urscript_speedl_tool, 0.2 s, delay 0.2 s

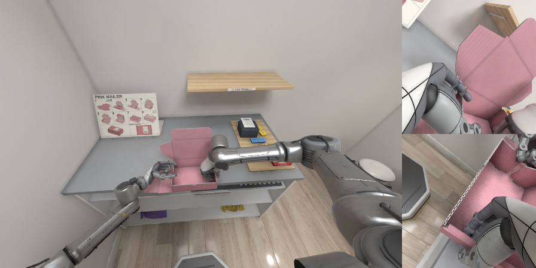R 72 656 375, 44 90 3, -90 44 -6, 15, tips 16 35 133, 25 65 135, 6 67 135, -11 65 131. L -137 607 388, 99 14 7, 7 -2 -100, 25, tips 14 -23 134, 18 -81 136, 7 -47 79, -11 -44 70. Base. Head -7 42. Camera 681, 0 68 74, 100 0 0

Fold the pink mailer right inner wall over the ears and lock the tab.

speedl(in_tool([0.000, 0.000, 0.000, 0.00, 0.00, 0.00]), a=5) # right
rq_move(207) # right
set_thumb([-0.001, -0.006, 0.001]) # right
set_index([0.000, 0.006, 0.001]) # right
set_middle([0.000, 0.006, 0.000]) # right
set_ring([0.000, 0.006, 0.000]) # right
speedl(in_tool([0.000, 0.000, 0.000, 0.00, 0.00, 0.00]), a=5) # left
rq_move(185) # left
set_thumb([0.000, 0.000, 0.000]) # left
set_index([0.000, 0.000, 0.000]) # left
set_middle([0.000, 0.000, 0.000]) # left
set_ring([0.000, 0.000, 0.000]) # left
set_base([0.000, 0.000, 0.00])
set_head([0.00, 0.00])
